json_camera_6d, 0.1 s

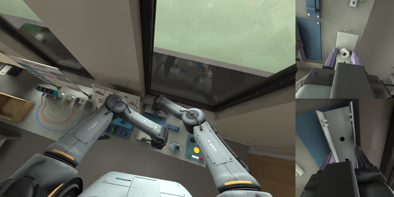R 81 126 960, 0 36 93, 29 -89 35, 66. L 59 329 772, 0 36 93, -28 90 -34, 46. Base. Head 8 69. Camera 967, 0 -36 -93
{"right": {"position": [0.081, 0.126, 0.960], "rotation": [-0.956, -0.273, 0.103, 0.292, -0.892, 0.346], "gripper": 0.066}, "left": {"position": [0.059, 0.329, 0.772], "rotation": [0.959, 0.263, -0.105, -0.283, 0.895, -0.344], "gripper": 0.046}, "base": [0.000, 0.000, 0.000], "head": [0.141, 1.201]}

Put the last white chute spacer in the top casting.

{"right": {"position": [0.081, 0.126, 0.960], "rotation": [-0.956, -0.274, 0.103, 0.292, -0.891, 0.347], "gripper": 0.056}, "left": {"position": [0.059, 0.328, 0.769], "rotation": [0.959, 0.263, -0.105, -0.283, 0.895, -0.344], "gripper": 0.046}, "base": [0.000, 0.000, 0.000], "head": [0.140, 1.201]}
